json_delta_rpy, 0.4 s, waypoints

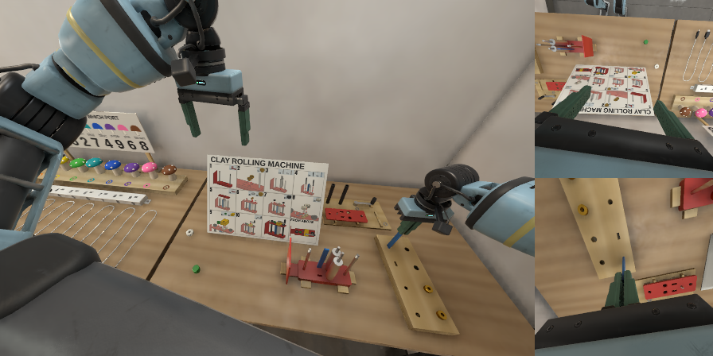R 566 -280 131, 1 1 -100, -21 98 1, 4. L 440 235 435, 0 0 -100, 0 100 0, 110. Base. Camera 136 26 616, 72 24 -65, 31 -95 0

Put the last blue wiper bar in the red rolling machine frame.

{"right": {"position": {"x": -0.1, "y": 1.6, "z": 25.8}, "rotation": {"roll": -0.1, "pitch": 0.2, "yaw": -0.8}, "grip": 0.00}, "left": {"rotation": {"roll": 0.1, "pitch": -0.1, "yaw": 0.0}}, "base": {"forward": -0.6, "left": -0.4, "turn_left": 0.0}}
